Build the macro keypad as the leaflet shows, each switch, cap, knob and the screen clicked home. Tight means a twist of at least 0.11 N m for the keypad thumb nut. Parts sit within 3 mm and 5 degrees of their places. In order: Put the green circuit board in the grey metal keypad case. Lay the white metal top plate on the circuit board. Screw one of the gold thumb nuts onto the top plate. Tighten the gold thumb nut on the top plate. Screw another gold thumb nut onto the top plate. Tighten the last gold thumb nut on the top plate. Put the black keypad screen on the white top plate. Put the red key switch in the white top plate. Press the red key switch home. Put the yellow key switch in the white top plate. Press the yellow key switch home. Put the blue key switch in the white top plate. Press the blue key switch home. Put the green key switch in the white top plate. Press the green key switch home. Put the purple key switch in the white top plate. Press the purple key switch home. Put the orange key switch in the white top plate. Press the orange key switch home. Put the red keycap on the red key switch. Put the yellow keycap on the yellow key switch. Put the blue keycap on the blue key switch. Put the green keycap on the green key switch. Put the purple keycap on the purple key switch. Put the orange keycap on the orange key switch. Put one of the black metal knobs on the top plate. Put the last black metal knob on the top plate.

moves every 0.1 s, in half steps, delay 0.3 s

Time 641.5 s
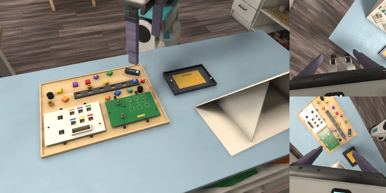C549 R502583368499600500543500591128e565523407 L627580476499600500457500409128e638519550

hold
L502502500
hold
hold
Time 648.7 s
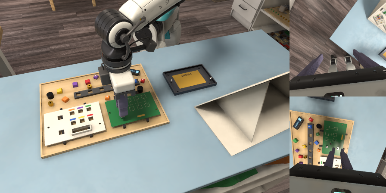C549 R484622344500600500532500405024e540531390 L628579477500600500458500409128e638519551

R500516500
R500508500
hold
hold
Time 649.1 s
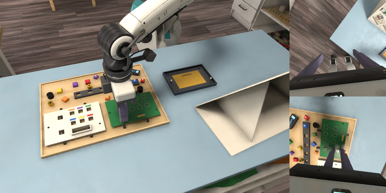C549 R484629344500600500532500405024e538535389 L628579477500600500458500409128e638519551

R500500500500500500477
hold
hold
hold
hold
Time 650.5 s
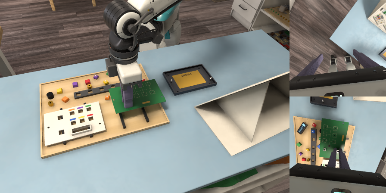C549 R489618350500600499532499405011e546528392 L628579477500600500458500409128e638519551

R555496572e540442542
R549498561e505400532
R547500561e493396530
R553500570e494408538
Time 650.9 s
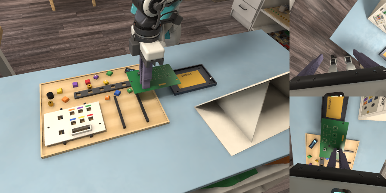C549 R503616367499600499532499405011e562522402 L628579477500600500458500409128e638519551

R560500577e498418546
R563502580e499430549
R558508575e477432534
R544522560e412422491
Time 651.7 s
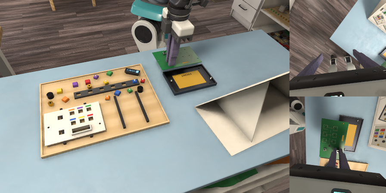C549 R525619397499600499532500405011e554485416 L628580477500600500458500409128e638519551

Re484504493
hold
R500500500
R503500495e515502503
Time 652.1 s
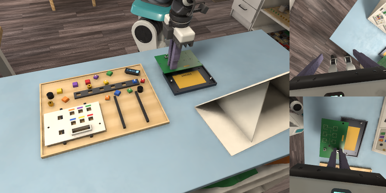C549 R527625398500600500532500405011e528482405 L628579477500600500458500409128e638519551

R510500481e556506512
R519500467e582512520
R526500459
R529500455
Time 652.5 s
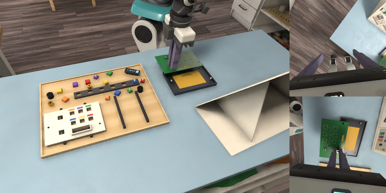C549 R527625397500600500532500405011e529482405 L628579477500600500458500409128e638519551

R528500453
R527502455500500498500
R519508467
R510510479
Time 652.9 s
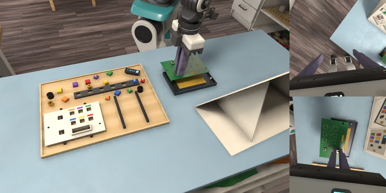C549 R533625388499600500532500405011e547486409 L628579477500600500458500409128e638519551

R504506491
R502502498
hold
hold
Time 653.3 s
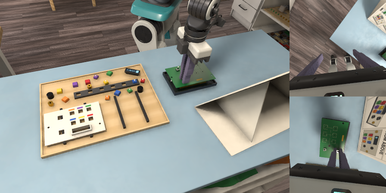C549 R537626382500600500532500405011e553491410 L628579477500600500458500409128e638519551

R500502502
R500506502
R500510500
R500510498
R500510500
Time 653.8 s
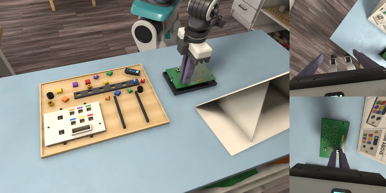C549 R537627382500600500532500405011e553491409 L628579477500600500458500409128e638519551

R500508500
R500508500
R500510500
R500510500
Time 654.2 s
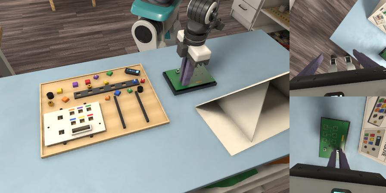C549 R537629382500600500532500405011e553493408 L628579477500600500458500409128e638519551

R500510500
hold
hold
R500502500500500500510
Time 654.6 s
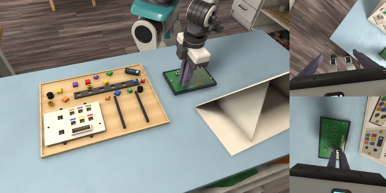C549 R537631382500600500532500405011e552494406 L628579477500600500458500409128e638519551

R500502500500500500507
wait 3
R500500500
R500496500
R500478500
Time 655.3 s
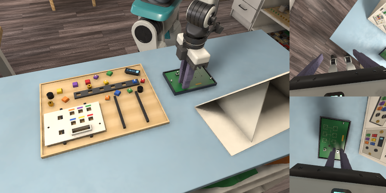C549 R537632382500600500532500405019e551494406 L628579477500600500458500409128e638519551

R498456498500500500515
R486440491
R469436480
R443456466
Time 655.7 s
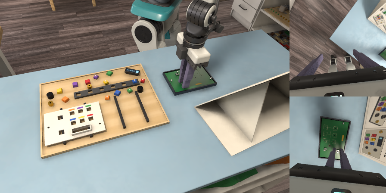C549 R537630382500600500532500405018e552493407 L628579477500600500458500409128e638519551

R422478452
R412492446e458516460
R412494446
R412496446
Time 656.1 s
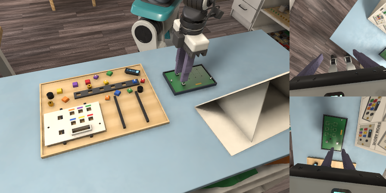C549 R530618377500600499532499405033e551486411 L628579477500600500458500409128e638519551

R412496446
R412498444
R412500444
R410502446
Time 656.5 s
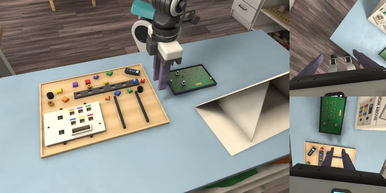C549 R510616366500600500532500405033e540490402 L628579477500600500458500409128e638519551

R412502446498498500500
R412504446
R412504446
R412506446
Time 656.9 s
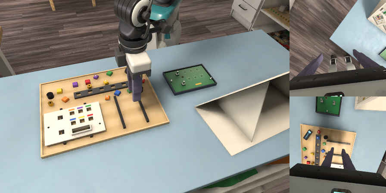C549 R491616354500600500532500405033e527497394 L628579477500600500458500409128e638519551

R412506446
R414508446
R421508448
R444516461498498500500
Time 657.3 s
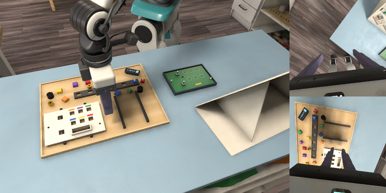C549 R471617342500600500533500406033e513508389 L628579477500600500458500409128e638519551

R468522478
R487516489
hold
hold
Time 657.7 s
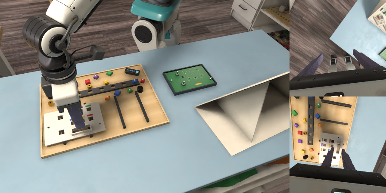C549 R455619332501600501534501406033e495523388 L628579477500600500458500409128e638519551

hold
hold
R495518497500502502500
R493536497500504502500
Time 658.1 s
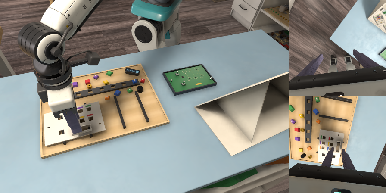C549 R453621331500600500534500406033e493526388 L628579477500600500458500409128e638519551

R492540500
R496532499
R498520498
R500508498
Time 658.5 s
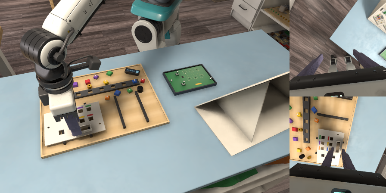C549 R452625331499600500532500405033e490529389 L628579477500600500458500409128e638519551

hold
R500502500
R500502500500500500467
hold
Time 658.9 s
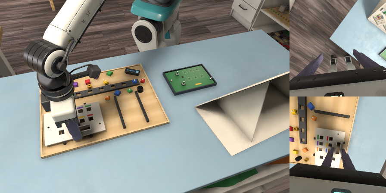C549 R452629330499600500532500405033e486532390 L628579477500600500458500409128e638519551

hold
hold
hold
hold
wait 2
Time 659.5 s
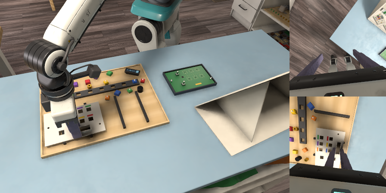C549 R452629330499600500532500405021e486532390 L628579477500600500458500409128e638519551

R502482502
R507458505
R524442517
R539440536
R555456553
R568478567
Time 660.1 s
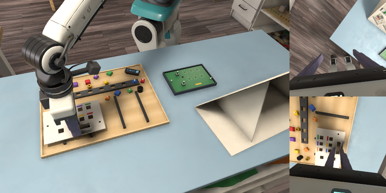C549 R453626331500600500532500405021e491529389 L628579476500600500458500409128e638519551

R576492573
R580494572
R583494567
R584494563
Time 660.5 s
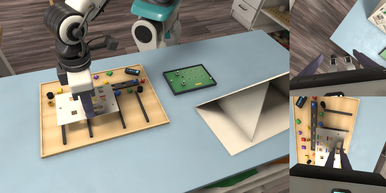C549 R464616341499600499532499405021e509510388 L628579477500600500458500409128e638519551

R587496558
R591496551
R596498542
R598500535
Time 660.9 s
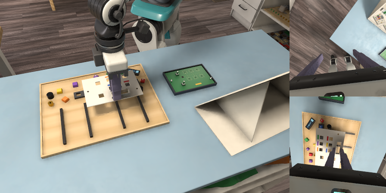C549 R482615356499600499532499405021e523497394 L628579477500600500458500409128e638519551

R601500529
R601500520
R602502514
R603504510
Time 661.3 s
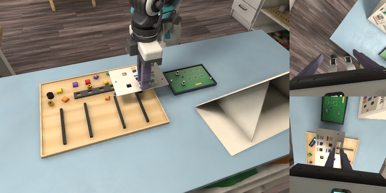C549 R502615365499600499532500405021e536490401 L628579477500600500458500409128e638519551

R602504508
R600506506
R583516506
R562530504
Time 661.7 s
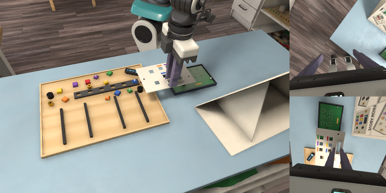C549 R525615369499600500532500405021e550489409 L628579477500600500458500409128e638519551

R535538502
R513536501
R502520500
R500506500
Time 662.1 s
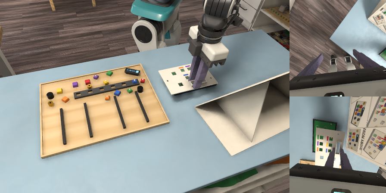C549 R543619370499600500532500405021e561494414 L628579477500600500458500409128e638519551

hold
hold
hold
hold
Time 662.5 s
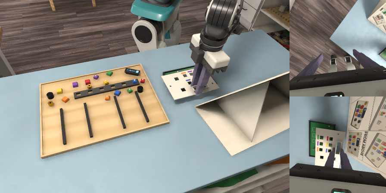C549 R545624370500600500532500405021e561497412 L628579477500600500458500409128e638519551

hold
R498498500
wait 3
R504498516e506496509
R507498531e507490515
R509498541e506484517
R510500545e504484516
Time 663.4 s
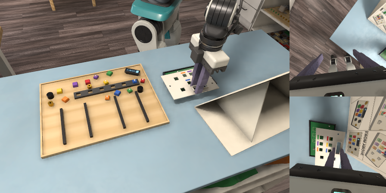C549 R545624370500600500532500405021e561496412 L628579477500600500458500409128e638519551

R509502539502500500500e501488512
R507504529e502492508
R504502516e501498504
Re500500502
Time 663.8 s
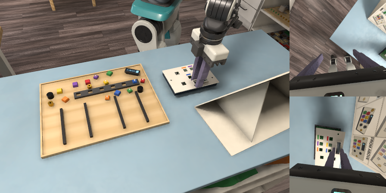C549 R547624378500600500532500405021e562493415 L628579477500600500458500409128e638519551

hold
hold
R500502500
R500506500
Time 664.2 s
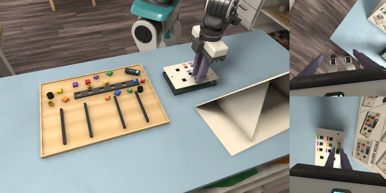C549 R547625382500600500532500405021e562492416 L628580477500600500458500409128e638520551

R500508500498502500500
R500510500
R500510502500500500500
R500510500
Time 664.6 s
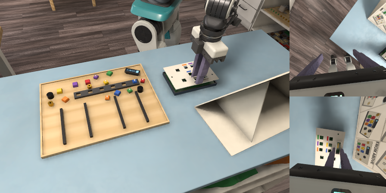C549 R547625382500600500532500405021e562493416 L628579477500600500458500409128e638519551

R498510500
R498510500
R500510500
R500510500
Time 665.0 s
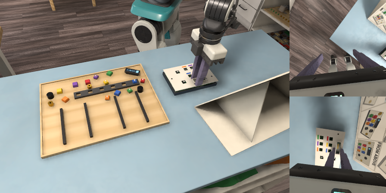C549 R548628382500600499532500405021e562494415 L628579477500600500458500409128e638519551

R500506500
hold
hold
R500504500500500500510
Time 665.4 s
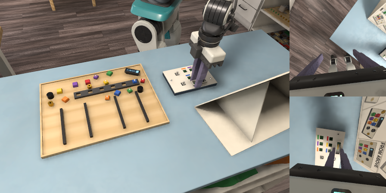C549 R547630382500600499532500405021e561495413 L628579477500600500458500409128e638519551

R500504500500500500508
hold
hold
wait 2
R500490500
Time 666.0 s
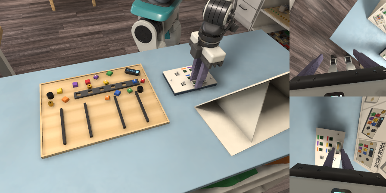C549 R547630382500600499532499405031e561495413 L628579477500600500458500409128e638520551

R500468500
R487448495500504500500
R464440484500510500500
R440452470500518500497
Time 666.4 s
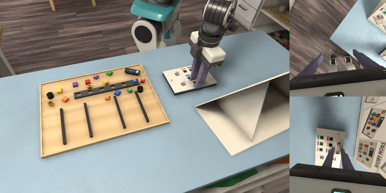C549 R547629382500600500532500405029e561495413 L628580477500600500458500409128e638520551

R419476461500524500500e469498472
R406492456500526500500
R404498454500528500500
R404498456500528500500
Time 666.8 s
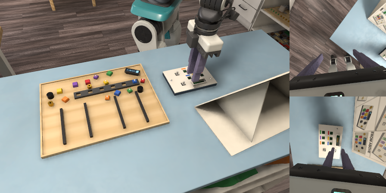C549 R540618379500600499524499403029e558488416 L628579477500600500458500409128e638519551

R402496456500528502500
R401496459500528502500
R399498463498528502500
R398500468498528500500
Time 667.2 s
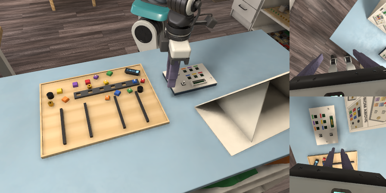C549 R519617369501600500504500400026e548491406 L628579477500600500458500409128e638519551

R397502472498528500500
R396504476500528500500
R395504481500530500500
R394504485498530502500
